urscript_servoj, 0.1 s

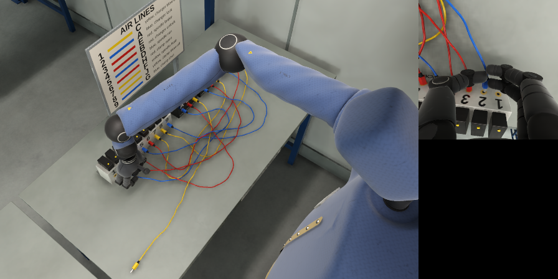R joints 82 10 -108 80 -69 -12 63, 814 62 905, 13 -3 -99, -13 99 -5, 0, tips 0 -13 158, 15 5 160, -15 10 160. Torso joints 897. Base. Camera 125 411 2230, 36 -42 -83, -76 -65 0
servoj([1.4288, 0.1784, -1.8768, 1.3973, -1.2081, -0.2178, 1.0909])
rq_move(255)
set_thumb([0.000, -0.013, 0.158])
set_index([0.015, 0.005, 0.160])
set_middle([-0.015, 0.010, 0.160])
set_torso([0.897])
set_base([0.000, 0.000, 0.0000])

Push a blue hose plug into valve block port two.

servoj([1.4207, 0.1734, -1.8803, 1.3715, -1.1931, -0.2209, 1.0698])
set_thumb([0.000, -0.008, 0.155])
set_index([0.015, 0.001, 0.158])
set_middle([-0.015, 0.005, 0.158])
set_base([0.000, 0.000, 0.0004])
